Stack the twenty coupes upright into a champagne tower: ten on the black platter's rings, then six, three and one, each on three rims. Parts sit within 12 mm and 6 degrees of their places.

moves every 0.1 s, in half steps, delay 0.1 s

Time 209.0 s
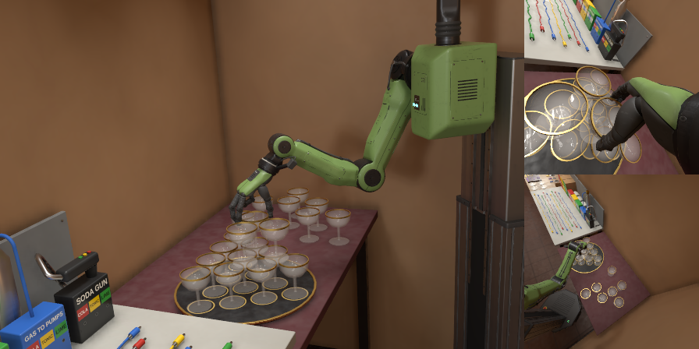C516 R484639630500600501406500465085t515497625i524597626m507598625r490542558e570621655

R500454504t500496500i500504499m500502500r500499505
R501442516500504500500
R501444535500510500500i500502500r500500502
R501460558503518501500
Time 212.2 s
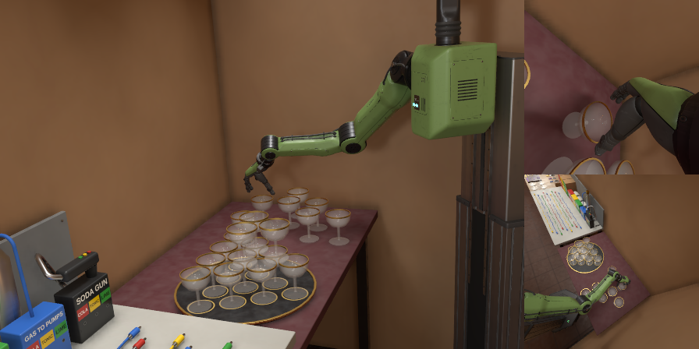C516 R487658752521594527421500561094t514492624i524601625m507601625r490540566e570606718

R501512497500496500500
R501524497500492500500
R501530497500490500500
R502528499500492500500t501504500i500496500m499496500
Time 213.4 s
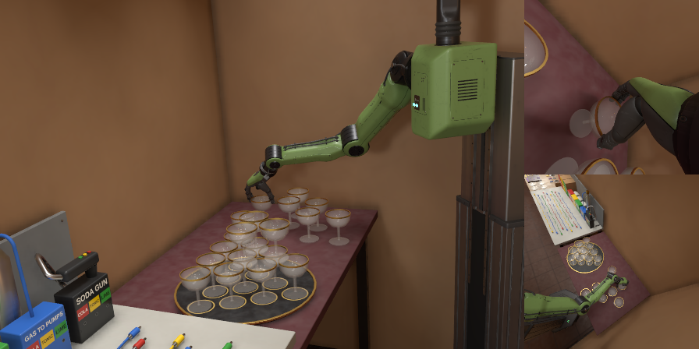C516 R487667752518594529415500553077t515502625i524593626m506595625r490540564e572608716

Rt502515500
R500492500500502500500r500500497
R500482500500506500500m500490500r500501497
R500462500500510500500
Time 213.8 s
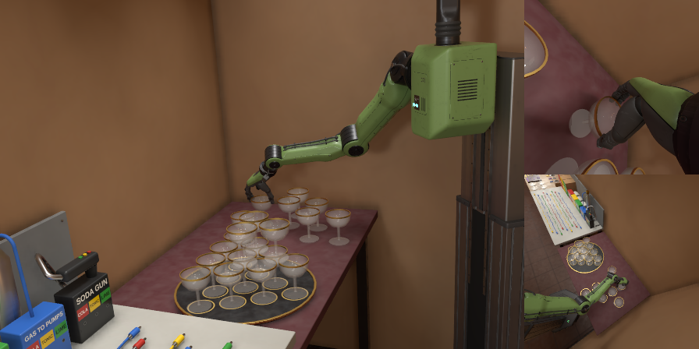C516 R487667752519594529416500554076t516502625i523592626m506593625r490540560e571608716

R496444498500514500500
R494422490500516500500t499516501i500493501r500501498
R490406476500514500500
R480406453500500500500
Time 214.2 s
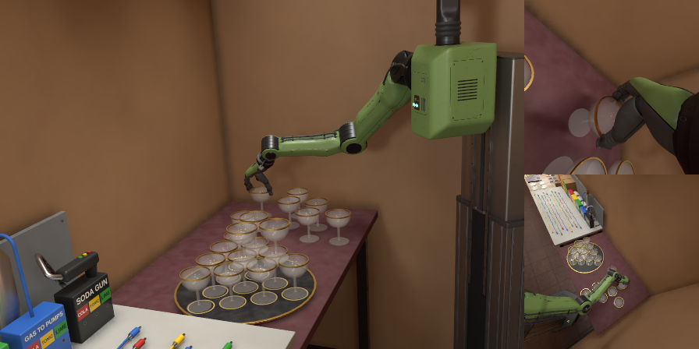C516 R486656751521594527421500562077t516501625i524592626m506593625r490541558e570606718

R474418436500484500500r500501499
R469438420500472500500
R468454411500466500500
R468470411499464498500
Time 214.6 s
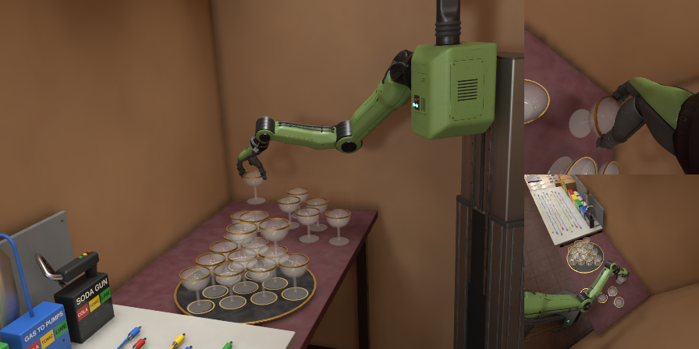C516 R481638738518594529416500555077t515501625i524592626m506593625r490543556e566605716

R470482410499462498500
R471490409500462500500
R472492407500462500500
R473492404500462500500
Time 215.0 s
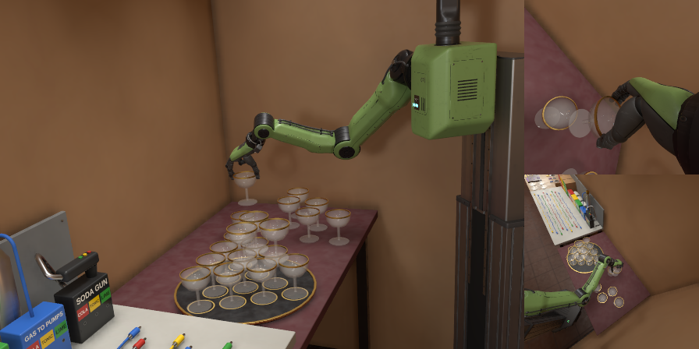C516 R474633719510594533404500529077t515501625i524592626m506593626r490543556e563608707

R473492401498464501500
R476492397498464501500
R479492395500462500500
R480492392500462500500
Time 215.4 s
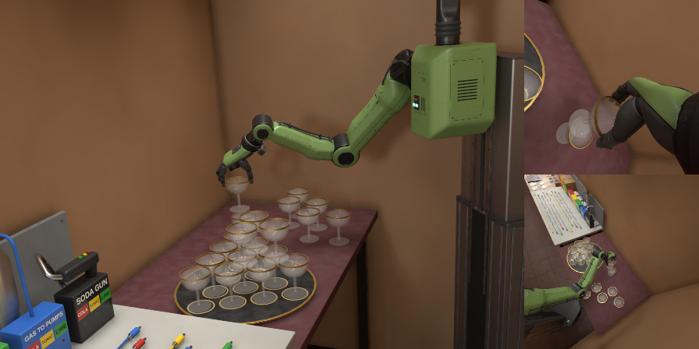C516 R468632699501594534400500502077t515501625i524592626m506593626r490543556e559612695

R482492389500464500500
R484492387500464500500
R487492388500464500500
R488492387500466500500
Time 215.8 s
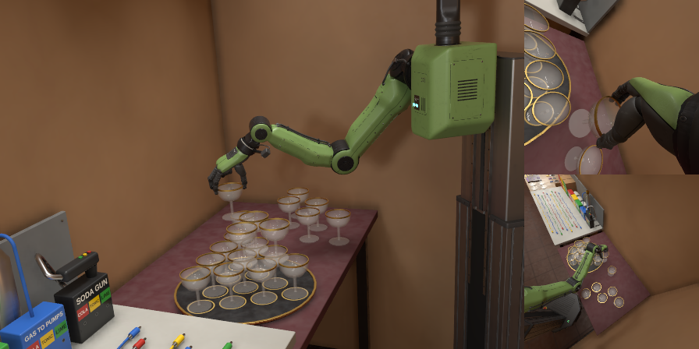C516 R464630675491594533404500474077t515501625i524592626m506593626r490543556e556613681

R491492388498466501500
R495492387498466501500
R496492389500466500500
R499492392500468500500
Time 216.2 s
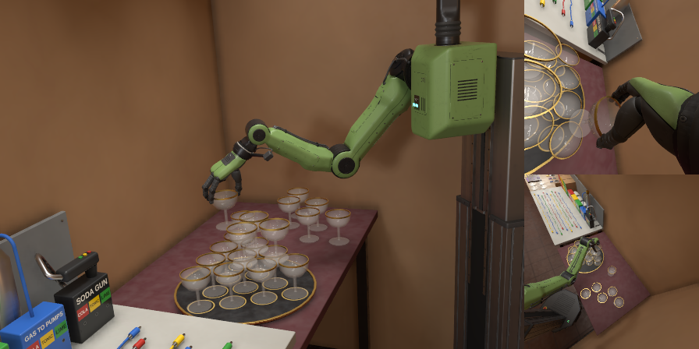C516 R462629651483594530414500450077t515501625i524592626m506593626r490543556e554612665

R500494398500472500500
R501506419500478500500
R503520444500486500500
R503526470498492501500
